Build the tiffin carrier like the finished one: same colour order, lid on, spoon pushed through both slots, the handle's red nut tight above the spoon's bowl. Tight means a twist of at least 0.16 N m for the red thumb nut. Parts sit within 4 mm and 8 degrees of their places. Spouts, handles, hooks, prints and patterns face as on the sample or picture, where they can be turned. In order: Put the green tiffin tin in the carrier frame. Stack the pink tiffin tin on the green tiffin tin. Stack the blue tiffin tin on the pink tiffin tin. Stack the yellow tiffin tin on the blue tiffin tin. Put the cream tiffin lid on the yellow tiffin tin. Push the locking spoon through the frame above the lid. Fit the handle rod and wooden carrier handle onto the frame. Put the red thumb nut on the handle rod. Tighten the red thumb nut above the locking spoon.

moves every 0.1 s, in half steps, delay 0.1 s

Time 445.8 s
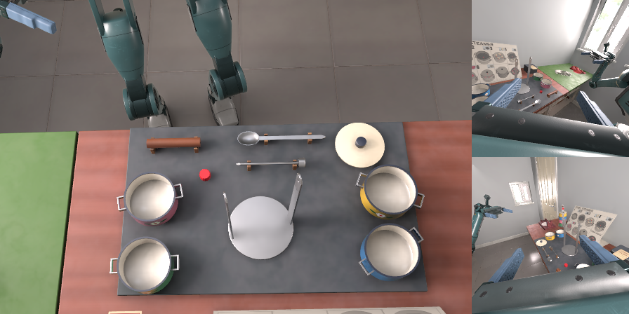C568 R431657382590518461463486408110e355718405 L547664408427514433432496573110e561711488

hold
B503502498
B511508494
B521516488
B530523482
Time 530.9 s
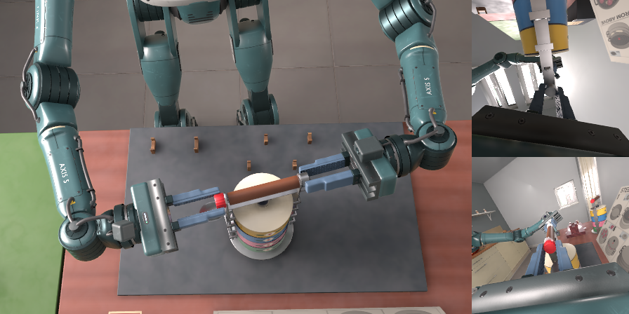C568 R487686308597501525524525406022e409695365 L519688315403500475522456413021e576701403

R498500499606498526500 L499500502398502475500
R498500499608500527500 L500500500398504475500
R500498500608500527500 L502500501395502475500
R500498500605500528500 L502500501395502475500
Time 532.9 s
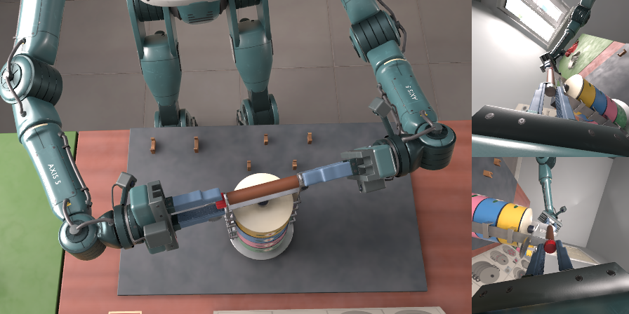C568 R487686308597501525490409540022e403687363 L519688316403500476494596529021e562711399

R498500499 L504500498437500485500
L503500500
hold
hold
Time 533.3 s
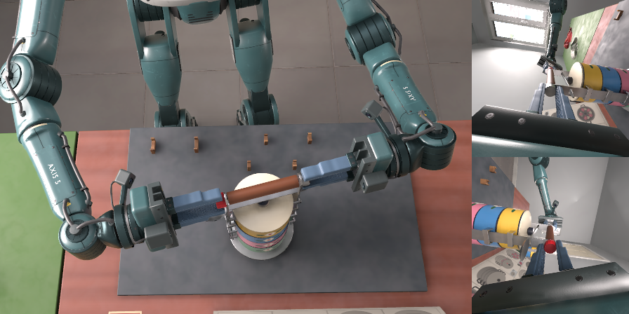C568 R487686308597500525491407536022e403687363 L519688316403501477503600493021e560712398

R498500499500500500522 L503500500497500500523
hold
hold
hold
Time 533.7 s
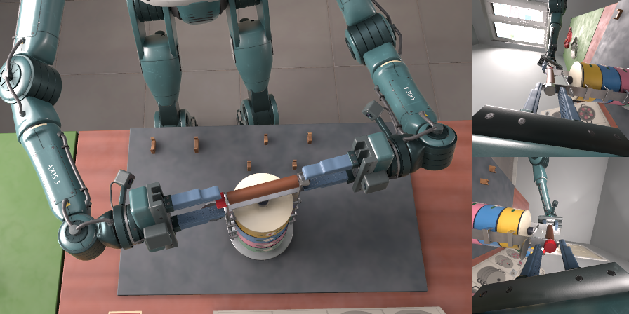C568 R487686308597500525491407536039e403687363 L519689316403500477502600492037e560712398

hold
hold
R498500499 L501500498
R488500496 L513500502
R473498496 L529498508
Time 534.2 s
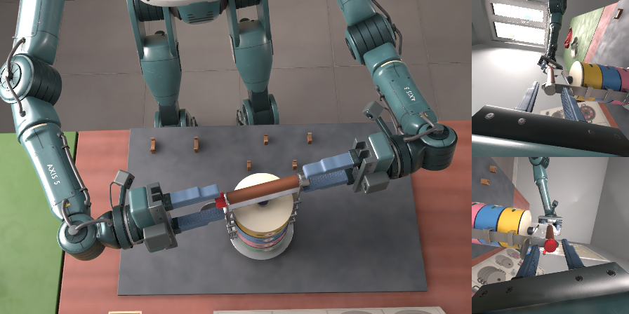C568 R487686308597501525491407536044e403687363 L519689316403500477502600492044e560712398

R451494497 L548494519
R437488502 L557490533
R439480518 L553480547
R450474533 L538474554
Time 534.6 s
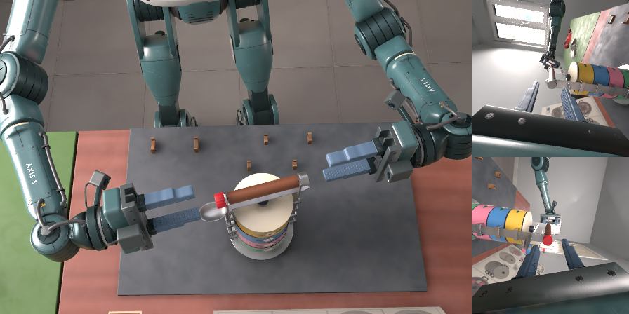C568 R476684308597501525491407536044e397687364 L530687321403500476502600492044e565712401

R463476532 L525474544
R478482521 L514482529500500500500
R490492510 L507492515
hold
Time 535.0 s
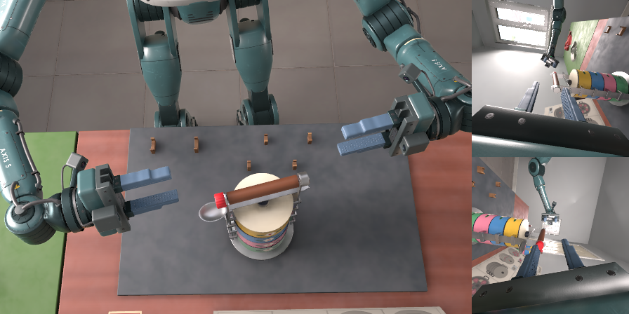C568 R469679314597501525491407536044e384687368 L534682329403501476503600492044e570713407

hold
hold
R500500500
hold
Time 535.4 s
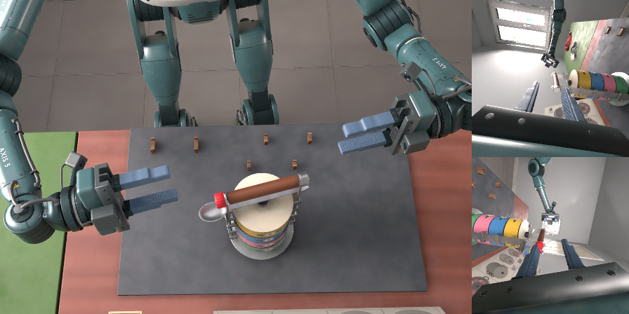C568 R469679314597500525491407535044e384687368 L535682329403500476502600492044e570714408

hold
hold
hold
hold
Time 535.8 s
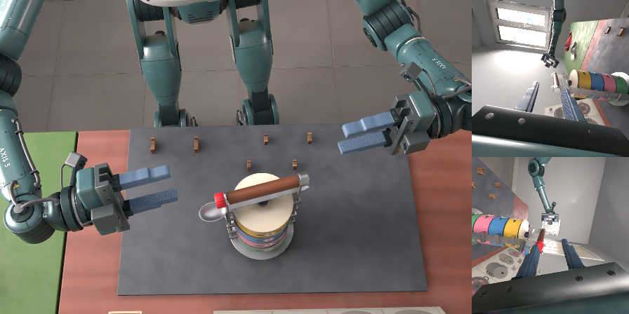C568 R469679314597500525491407535044e384687368 L535682329403500476502600492044e570714408

done
